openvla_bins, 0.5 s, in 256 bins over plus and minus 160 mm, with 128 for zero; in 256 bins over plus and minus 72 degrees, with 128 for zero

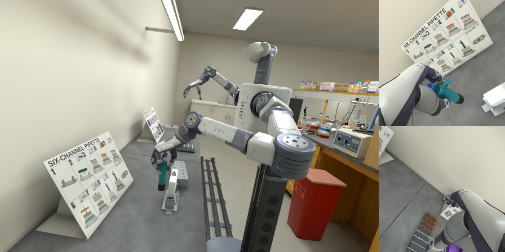R 24 -211 1424, -12 97 22, -99 -11 -4, 96, tips 15 -12 123, 21 106 124, 4 106 125, -13 107 122, -28 104 102. L -101 160 762, -12 97 22, 99 13 -2, 22, tips 15 -28 124, 24 -65 126, 6 -65 125, -10 -42 57, -22 -41 51. Base. Camera 565, 12 -97 -22

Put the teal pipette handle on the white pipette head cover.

128 128 128 128 128 128 255 128 128 128 128 128 128 128 128 128 128 128 128 128 128 128 155 85 200 128 126 127 18 128 128 128 128 128 128 128 128 128 128 127 128 128 128 128 128 128 128
